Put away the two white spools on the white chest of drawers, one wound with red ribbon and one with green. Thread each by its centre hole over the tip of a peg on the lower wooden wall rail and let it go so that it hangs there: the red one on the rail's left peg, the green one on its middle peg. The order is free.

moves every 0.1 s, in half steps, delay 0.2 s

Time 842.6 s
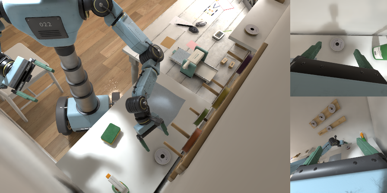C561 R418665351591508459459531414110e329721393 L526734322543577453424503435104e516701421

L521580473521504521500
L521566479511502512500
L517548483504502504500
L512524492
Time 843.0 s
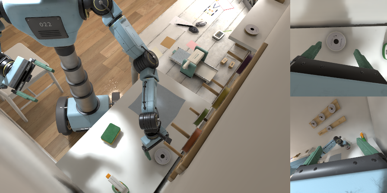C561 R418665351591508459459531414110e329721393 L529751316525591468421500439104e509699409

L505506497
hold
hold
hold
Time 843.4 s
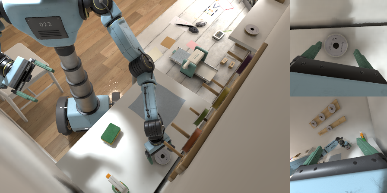C561 R418665351591508459459531414110e329721393 L532758314523592469420500440104e505698404

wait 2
L506506500500498500500
L510510501
L511514499
L508514500499498499500
L506516500
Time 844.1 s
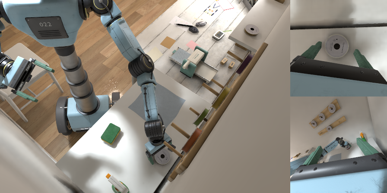C561 R418665351591508459459531414110e329721393 L533759314524592469421500439104e505698403

L504516501
L503514500
L501510499
L499506499
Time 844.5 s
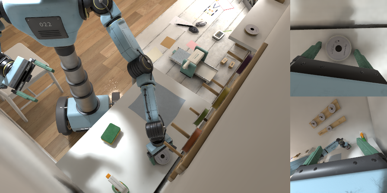C561 R418665351591508459459531414110e329721393 L535763314524592469421500438104e503698402

L500502500
hold
hold
L500500500500500500471
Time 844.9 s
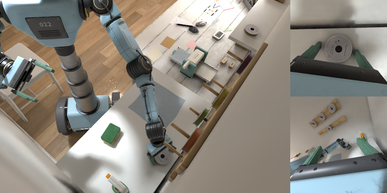C561 R418665351591508459459531414110e329721393 L535764314524592469421500438104e503698402

hold
hold
hold
hold
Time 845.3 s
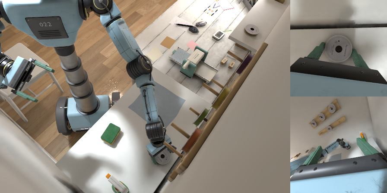C561 R418665351591508459459531414110e329721393 L535764314524592469421500438079e503698402

hold
L500500500500500500496
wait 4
L492482506
L484462515499500499500
L482446527493498493500
L481438534487498488500
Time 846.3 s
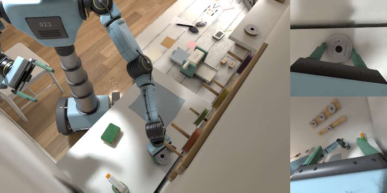C561 R418665351591508459459532414110e329721393 L534763314525592469421500438078e504699403

L485432535482496481500e541518571
L491434535479496479500
L495434539476496476500
L501434541474494475500
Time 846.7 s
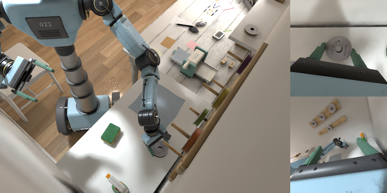C561 R418665351591508459459531414110e329722393 L530749321533586461422502437078e513702417

L507436544474494475500
L511438545474496475500
L514438547474496475500
L516438549474494475500
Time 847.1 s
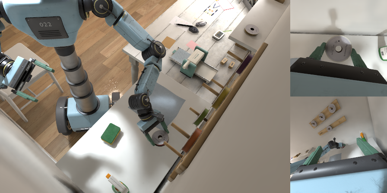C561 R418665351591508459459531414110e329722393 L530735330550570448426504433078e521702431

L520440550474494475500
L523442550474496475500e523476555
L524442551474496475500
L527442551474494475500
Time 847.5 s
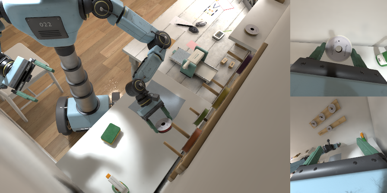C561 R418665351591508459459531414110e329722393 L534722341563548439429505430078e528698443

L528442549476494473500
L530444551476494473500
L531444552474494475500
L533444551474494475500
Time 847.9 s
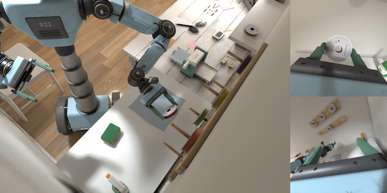C561 R418665351591508459459531414110e329722393 L539709352572522435432504426078e533690455

L535442548474494475500
L538442547474494475500
L542440546476494476500
L546436541477496477500
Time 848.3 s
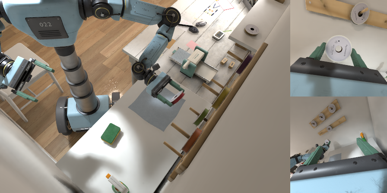C561 R418665351591508459459531414110e329722393 L546697363577496436436502423078e537676461

L541440529483496483500
L533452514491496489500
L522472506
hold
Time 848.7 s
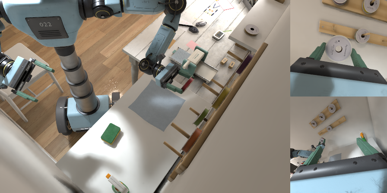C561 R418665351591508459459531414110e329722393 L555683371575473440438500422078e540653458

L501498501
hold
L501500499
hold
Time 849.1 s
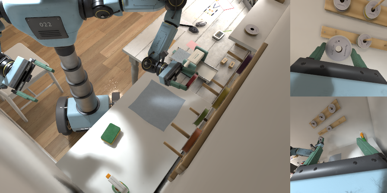C561 R418665351591508459459531414110e329722393 L558680372576471442439500421078e539648457

hold
L506484503
L514464505
L524444503499498499500
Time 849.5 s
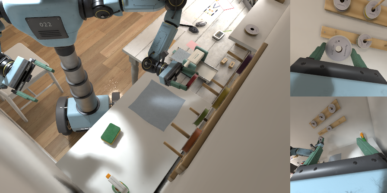C561 R418665351591508459459531414110e329722393 L558680372576471442439500421078e539648457

L531440501497496497500
L535454494
L537474485
L532490483
